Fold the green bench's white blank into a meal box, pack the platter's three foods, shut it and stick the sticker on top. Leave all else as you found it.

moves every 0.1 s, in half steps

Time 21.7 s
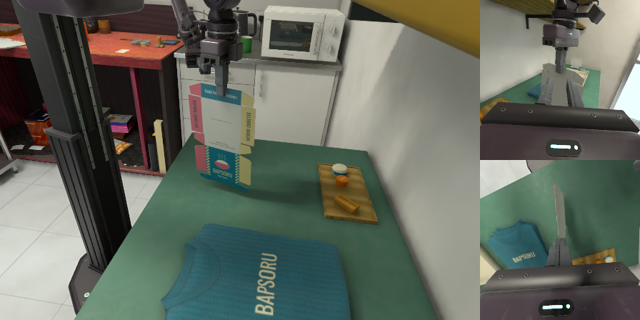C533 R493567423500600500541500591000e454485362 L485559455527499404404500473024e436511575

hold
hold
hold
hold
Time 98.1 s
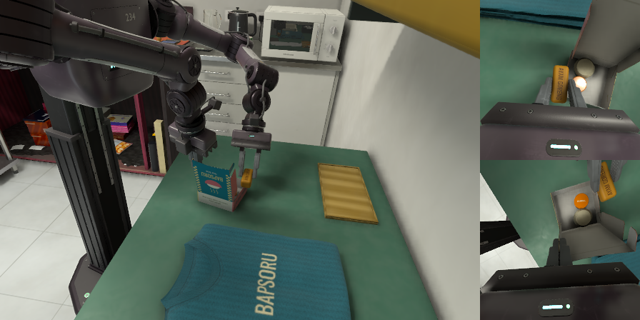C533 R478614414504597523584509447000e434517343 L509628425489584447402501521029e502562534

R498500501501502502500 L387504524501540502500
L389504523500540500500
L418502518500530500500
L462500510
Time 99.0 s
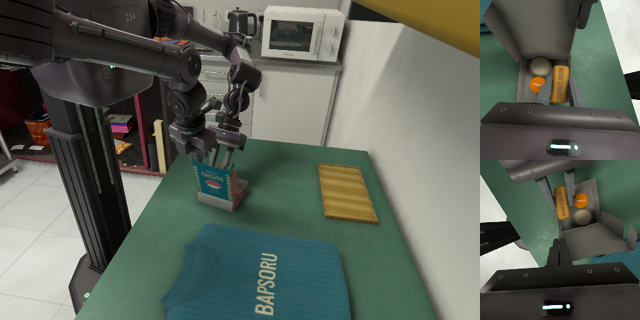C533 R478614414504597523584509447000e434517343 L489629429476584451410500544029e500563537

L501502497
hold
hold
hold
L503510498500508500500
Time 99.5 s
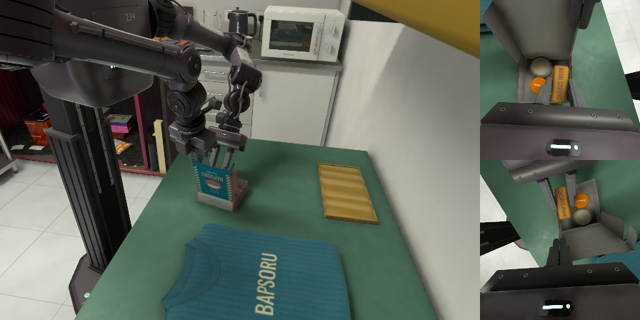C533 R478614414504597523584509447000e434517343 L490630429476584451410500544029e501563536

L508522493500514500500
L506528494500510500500
L505528497
L507518496
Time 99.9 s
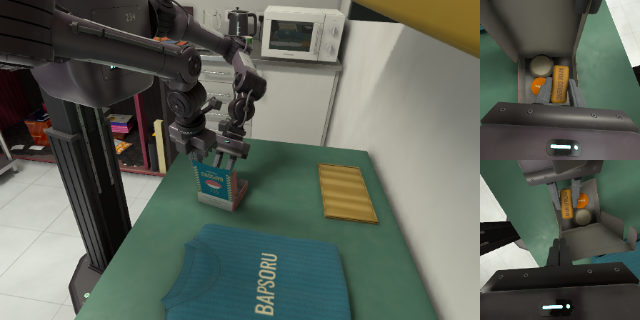C533 R478614414504597523584509447000e434517343 L491635428473584453413500550029e501565533

L510504497
L498498501500494500500
L485498506500490500500
L483500507500492500500
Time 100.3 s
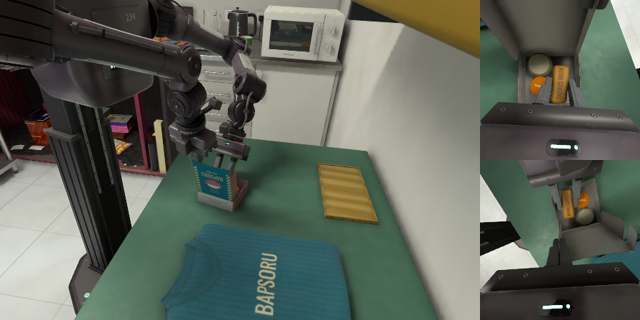C533 R478614414504597523584509447000e434517343 L491636428474584452412500547029e500566534

hold
hold
hold
L497506499499498498500
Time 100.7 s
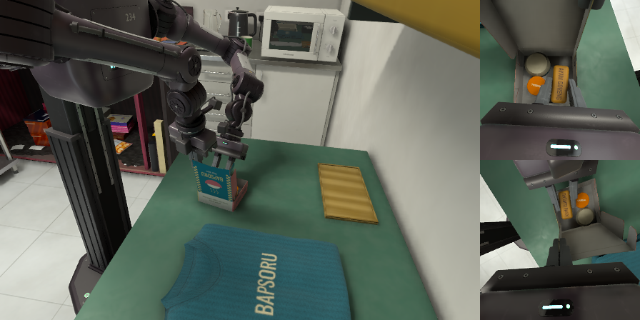C533 R478614414504597523584509447000e434517343 L490636428475584452411500545029e500566535

L496514500
L495520503500498500500e499502498
L497520502500498500504
L498512501
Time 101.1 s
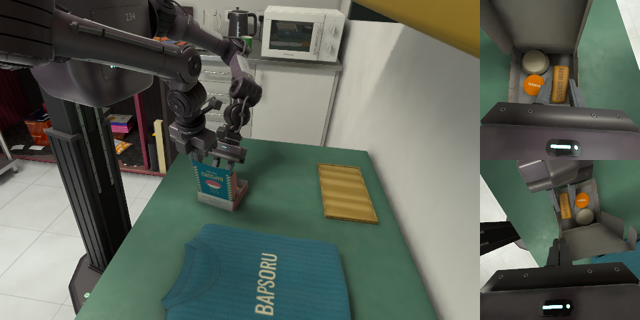C533 R478614414504597523584509447000e434517343 L490640428476584451410500544029e499567535

hold
hold
L498496501
L498480501
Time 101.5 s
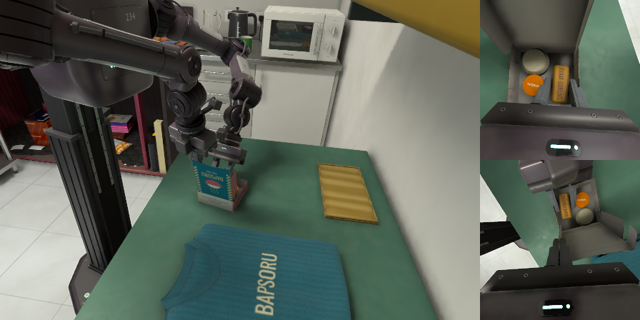C533 R478614414504597523584509447000e434517344 L490641428476584451410500544033e499567535

R498500501501500502517 L498462501
R498500501501506502500 L499450503
R498500501498512501500 L502444508
R497500499498510501500 L508446527
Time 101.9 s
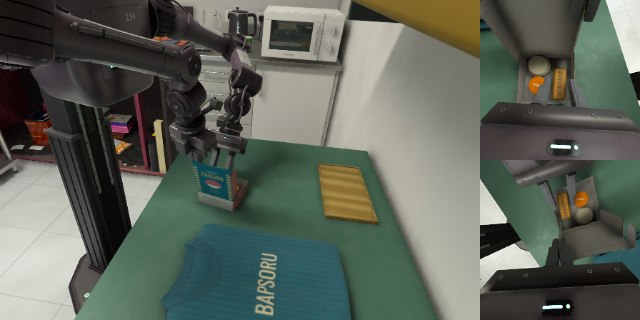C533 R478614414505597522582509443010e434518344 L490631429476584451410500544033e500563537

L517450546
R497498502500494500500 L517458550
R495498503501486497500 L515466542
R497498502500482496500 L509480525
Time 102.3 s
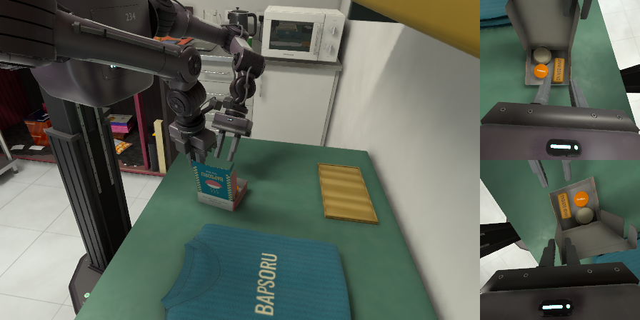C533 R478614415504597522583509446017e434518344 L494622439477584451410500544033e498556546

R497498499500482496500
R497500499
R497500499499498498500
hold
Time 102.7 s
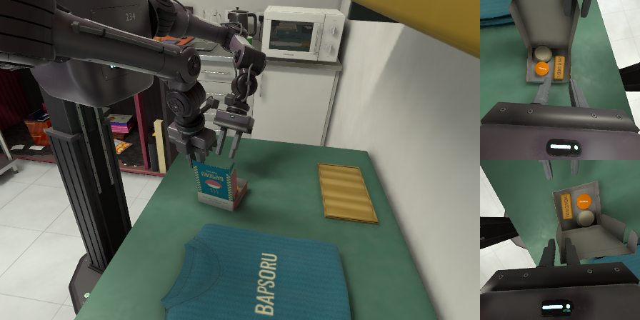C533 R478614415505597522588507452017e434517344 L495621440476584451410500544033e497556547

hold
hold
hold
hold
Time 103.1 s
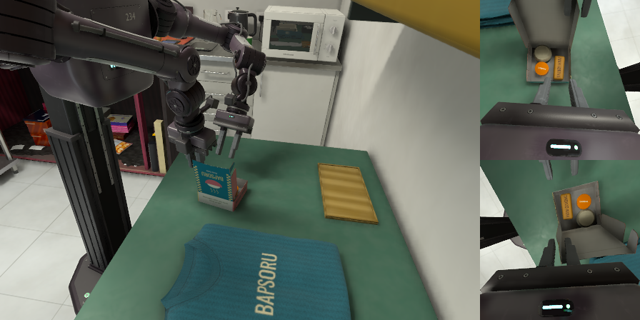C533 R478614415505597522588506452017e434517344 L495621440476584451410500544033e497556547

R499476498499492498500 L496486484507478512500
R498452497499488498500e488468502 L495472471513456523500
R496436484500502500500 L494468464515448526500
R494432473500524504504 L492470465513446527500e519502464
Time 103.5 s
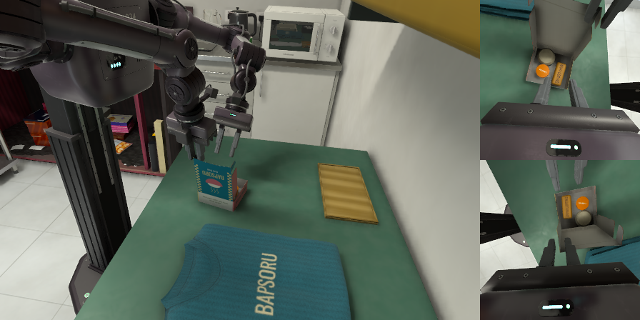C533 R478606413505597522589506455017e431512343 L494617435477584451403485518033e500557542

R495454466501552511500 L494468464513446527500
R497482465502574515507 L492468465515448526500
R498496464502584515500e481512486 L495470466515446526500
R498498464502586515510e481510486 L495472466513446527500
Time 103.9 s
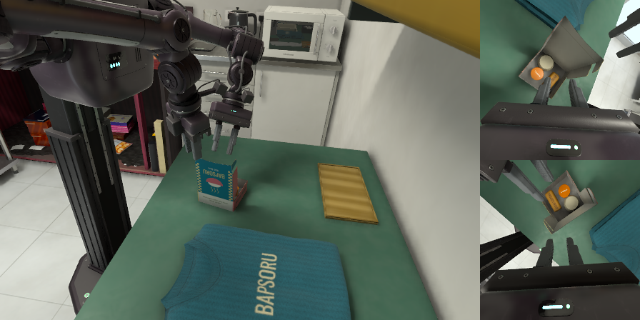C533 R477599406506598520555513418024e424512339 L493610428480585452409466476033e504558534

R497500465504588516500e479514487 L495468466513446527500e521488456
R497504465507586517509e477518483 L493468467514448529500e523476455
R499514462513584515500e467528477 L493470467514448529500e521470456
R505526460522578511520e451542470 L493470467515446526500e520472459
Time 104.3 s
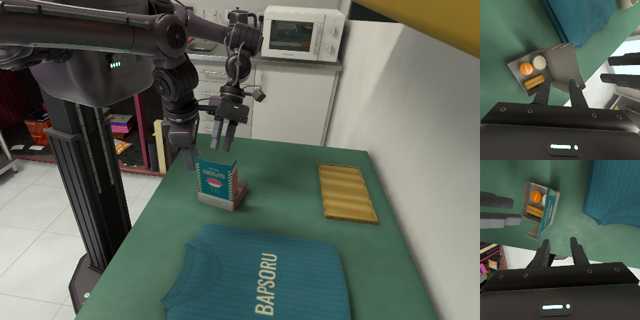C533 R478601398508597522492522403037e417516335 L492603420481586453435453440033e508553525

R511552462539554504500e427566463 L493470467515446526500e517476456
R513570465552526491519e415576467 L491472468512450525500e515470462
R513570470550510483500 L494482481509470516500e510476476
R511556478539502483500 L497492495503490505500e503492489
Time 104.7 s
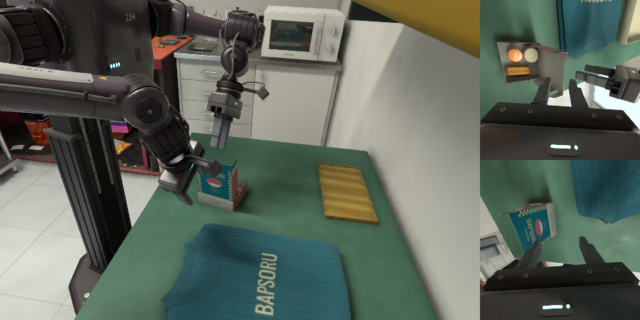C533 R480614390519585550468553421070e401530329 L491598413482588455467452419033e511547517

R507530492521498488500 Le501498497
R503508501
hold
hold
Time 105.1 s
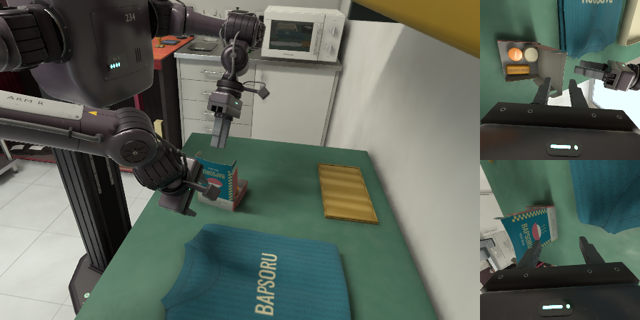C533 R481618388522579558472562426070e398534328 L491598414482587455468451419033e511547517

hold
hold
L497500504
hold
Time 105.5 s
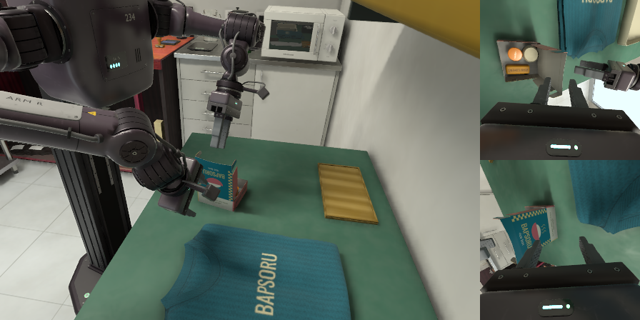C533 R481618388522579557472562426070e398534328 L491598414482587455468452419033e511547517

hold
hold
hold
L495512496
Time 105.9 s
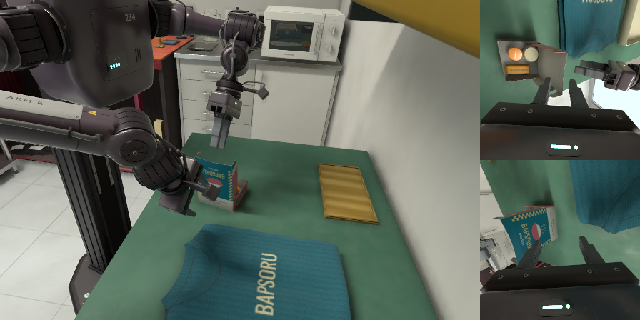C533 R481618388522579557472562426070e398533328 L491598414482587455468451419033e511547517

L493526488
L491532484
L491532484
L492528486
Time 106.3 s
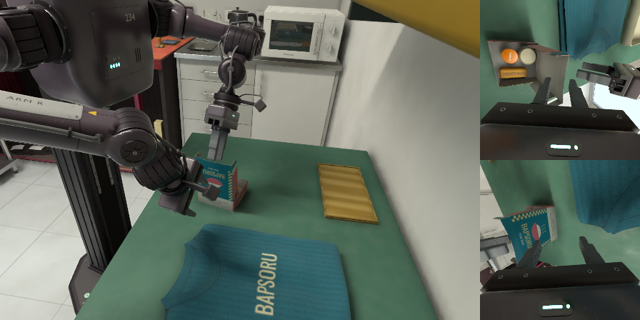C533 R481618388522579557472562426070e398533328 L490605410482587455468452419033e511551514

L492522491500500500467
L495512496
hold
hold
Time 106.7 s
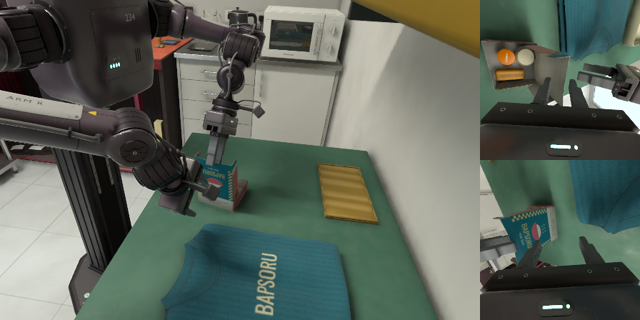C533 R481618388522579557472562426070e398533328 L489608408482588455468452419029e511552512

hold
hold
hold
hold
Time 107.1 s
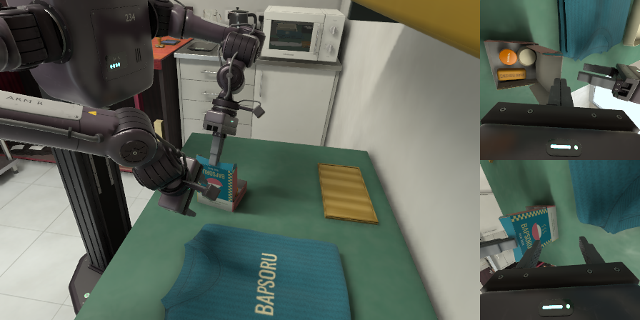C533 R481618388522579557472562426070e398533328 L489608408482588455468452418000e511552512

L499498503498500501500
L499498503489500504500
L497500502474500510500
L497500502453500519500
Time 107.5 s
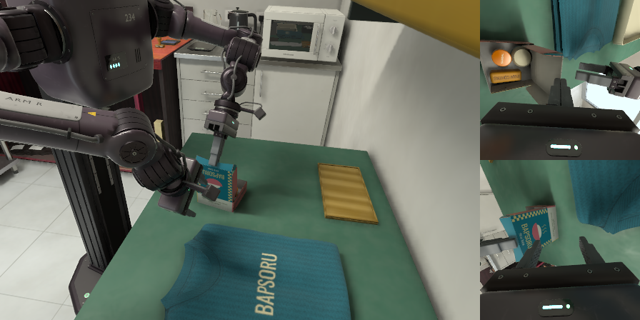C533 R481618388522579558472562426070e398533328 L488608408477579443471439426000e509555519

R498498505 L497500504437500526500e446552615
L500502504431500527500
L499502503429500528500
L499504498429500528500
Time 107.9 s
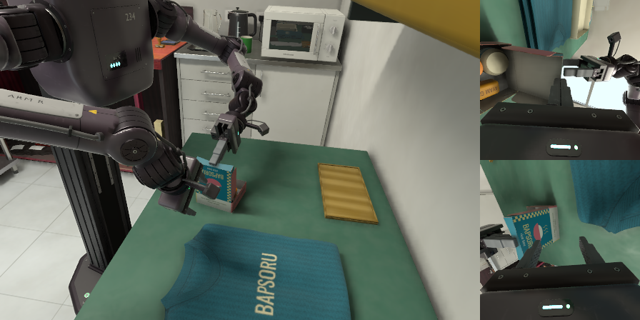C533 R481618389522579557472562426070e398533328 L489608408465535413487406468000e497567540

L501504497431498527500
L499504498446498521500
L498504501466498512500
L498504501483500507500
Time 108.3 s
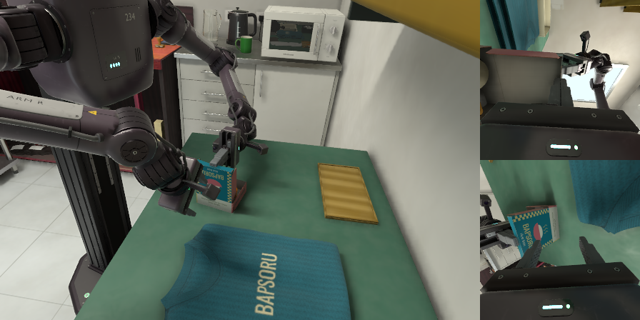C533 R481618388522579557472562426070e398533328 L489609408463497407501400503000e488578541

hold
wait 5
L498502501502500499518
hold
hold
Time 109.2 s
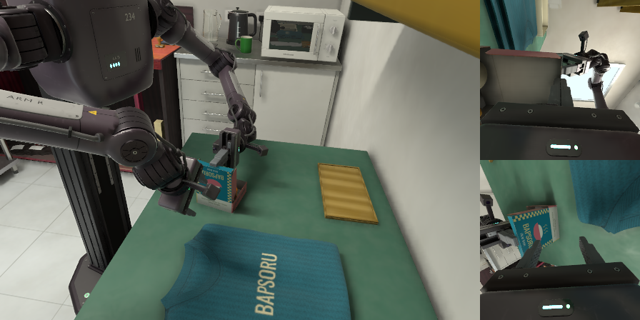C533 R481618388522579557472562426070e398533328 L489609408463496407501400504000e488579541

hold
hold
hold
R500500504 L498498505e505492502
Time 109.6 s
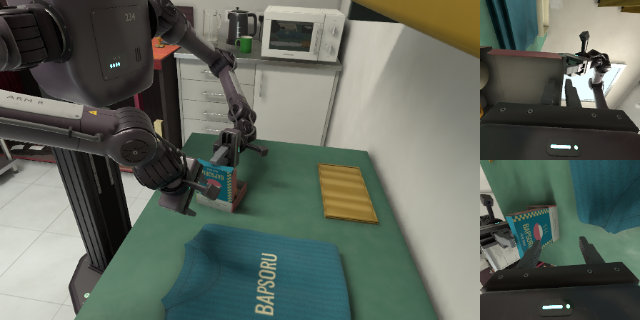C533 R481618388522579557472562426070e398533328 L489609408463497407501400503018e488579541

R507510526500502500500 L506496522508500498500
R516520548 L516494544517500493500
R521518562498500501500 L525498569528500489497
R523510565495500503500 L532500585536500487500
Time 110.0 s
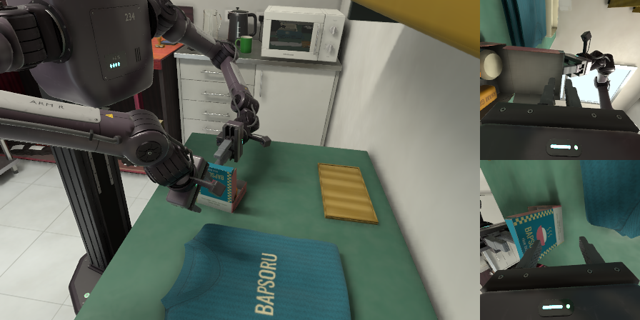C533 R484622397522579557471561426070e405535329 L492609417464510407496401491018e489570548

R522502559494500501500 L535504595541500484500
R518500552494500501500 L534512593543500483497
R514508545492500502500e557498516 L528540578545502482500
R513520539490500503500 L522566559547502481500
